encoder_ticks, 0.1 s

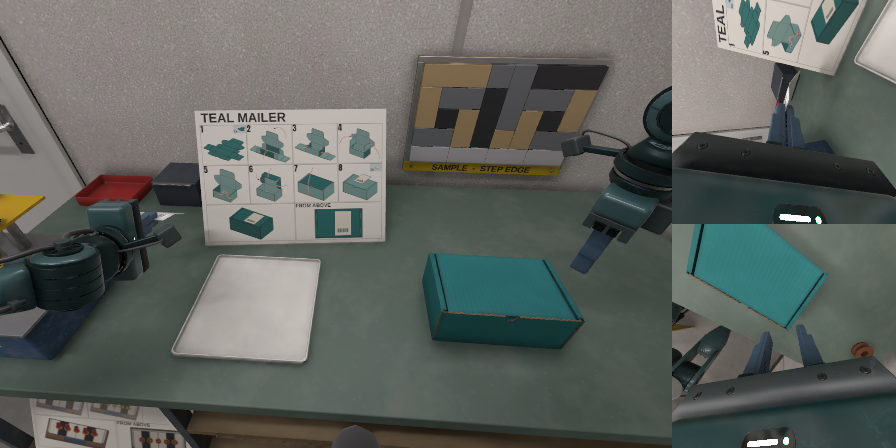R joints 104 64 -99 100 96 -92 -8, 458 -334 1064, 2 0 -100, 70 -72 1, 35. L joints 86 76 -108 124 -1 -57 4, 532 352 1041, 92 16 -35, -35 1 -94, 0. Torso joints 447. Base. Camera 115 6 1386, 77 4 -63, 5 -100 0
3227,2771,926,3190,3142,1004,1960,35,3025,2908,816,3458,2042,1399,2099,0,447,0,0,2048

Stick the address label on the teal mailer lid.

3227,2772,926,3189,3143,1005,1959,35,3025,2907,816,3458,2042,1397,2099,0,447,-4,-23,2049
